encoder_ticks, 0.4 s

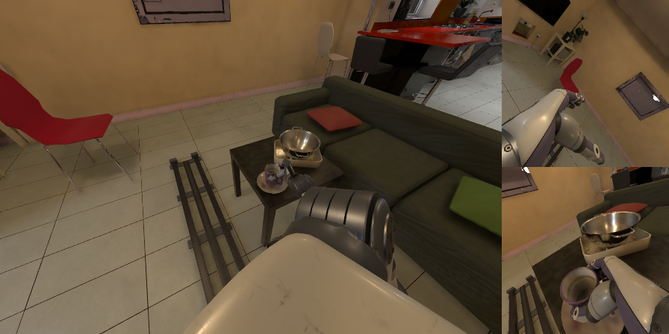R joints -31 16 41 113 17 -37 80, 364 -585 557, 78 7 -63, 10 -100 0, 70, tips 15 5 125, 21 89 126, 4 90 125, -13 85 121, -27 86 109. L joints 80 21 -27 117 43 -88 123, 541 34 1148, 39 -91 -11, -91 -40 10, 96, tips 15 12 123, 21 -106 124, 4 -106 125, -13 -107 122, -28 -104 102. Torso joints 433. Base. Camera 100 -65 1148, 44 -57 -69, -79 -61 0
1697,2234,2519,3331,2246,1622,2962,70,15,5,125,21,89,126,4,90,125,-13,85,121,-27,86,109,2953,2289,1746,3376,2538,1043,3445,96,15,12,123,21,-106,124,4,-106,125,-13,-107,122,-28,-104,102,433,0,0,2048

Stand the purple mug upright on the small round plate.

1703,2226,2510,3306,2240,1647,2954,55,17,41,120,20,69,124,5,79,124,-12,80,121,-27,86,109,2953,2288,1745,3375,2537,1044,3445,96,15,12,123,21,-106,124,4,-106,125,-13,-107,122,-28,-104,102,433,0,0,2048
